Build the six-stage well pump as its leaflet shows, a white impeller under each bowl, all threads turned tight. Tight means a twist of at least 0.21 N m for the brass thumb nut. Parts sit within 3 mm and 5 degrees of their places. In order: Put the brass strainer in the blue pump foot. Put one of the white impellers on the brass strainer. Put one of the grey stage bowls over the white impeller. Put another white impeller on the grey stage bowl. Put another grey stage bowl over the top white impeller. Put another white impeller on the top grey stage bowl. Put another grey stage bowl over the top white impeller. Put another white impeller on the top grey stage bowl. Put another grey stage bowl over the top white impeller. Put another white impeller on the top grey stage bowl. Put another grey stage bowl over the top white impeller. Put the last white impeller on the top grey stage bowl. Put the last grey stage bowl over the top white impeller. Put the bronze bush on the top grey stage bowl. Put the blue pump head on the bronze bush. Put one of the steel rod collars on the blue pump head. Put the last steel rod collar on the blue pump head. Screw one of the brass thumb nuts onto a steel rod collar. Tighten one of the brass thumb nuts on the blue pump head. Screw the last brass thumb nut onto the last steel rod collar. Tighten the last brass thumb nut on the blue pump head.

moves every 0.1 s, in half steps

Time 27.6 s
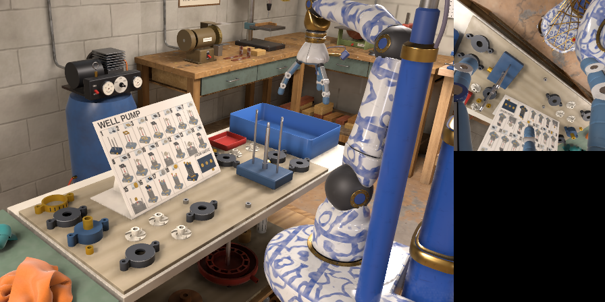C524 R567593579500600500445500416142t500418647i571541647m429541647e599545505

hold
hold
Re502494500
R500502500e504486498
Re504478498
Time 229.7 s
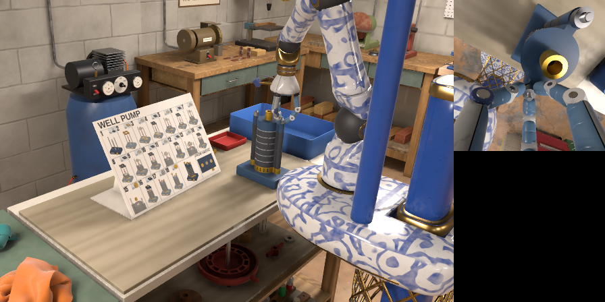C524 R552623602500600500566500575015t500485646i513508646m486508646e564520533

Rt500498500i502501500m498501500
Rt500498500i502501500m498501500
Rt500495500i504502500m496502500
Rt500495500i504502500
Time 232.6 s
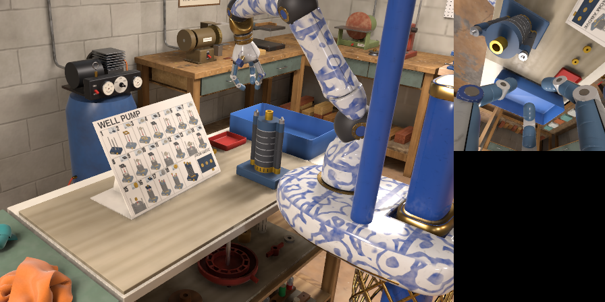C524 R526601623521596516429504570039t500473646i524514647m476514647e547528540

R428510540476392476500
R430518540474390478500
R435522539471390482500
R441522537469394485500e486536569
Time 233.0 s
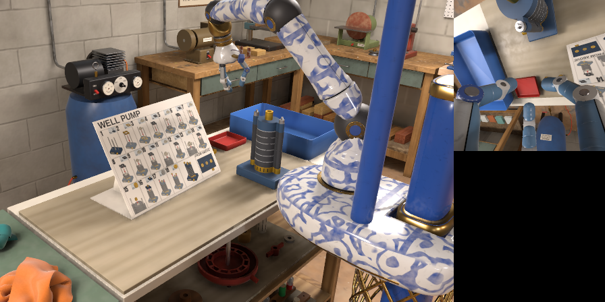C524 R510604632525596515404527487039t500473646i524514647m476514647e540536553

R449522538469398489500e496536574
R455522538468402495500e502536574
R463518539470406499500e508534571
R471512540474412504500e514532567
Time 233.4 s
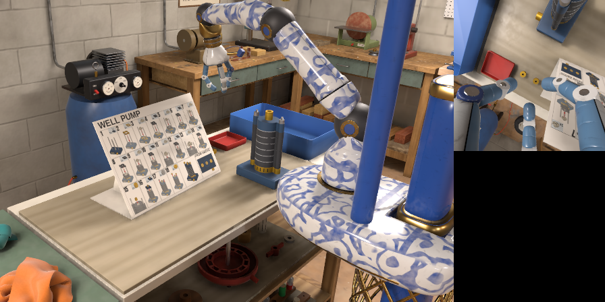C524 R501608640520598509438520424039t500473646i524514647m476514647e539544569

R481506541477420508500e519530562
R489502539481428510500e521528556
R495498538485436513500e524526552
R501496534487444513500e524524546
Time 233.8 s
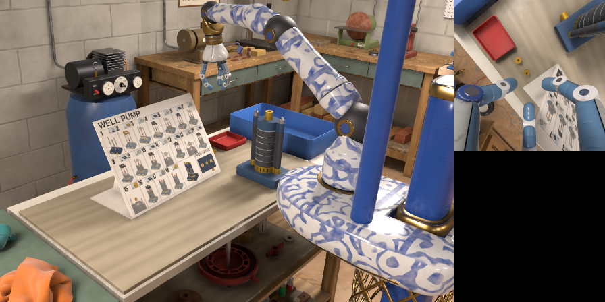C524 R498609648510599504482505402039t500473646i524514647m476514647e543551581

R505494533491452513500e523518542
R508492529493460511500
R508492525495468510500
R507494517497478508500
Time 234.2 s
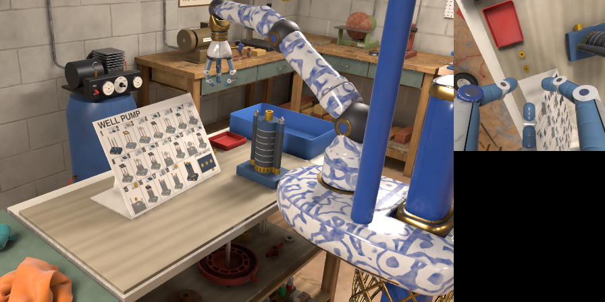C524 R500607653502600500509500400039t500473646i524514647m476514647e547555588

R505496510498488506500
hold
R500500502
hold
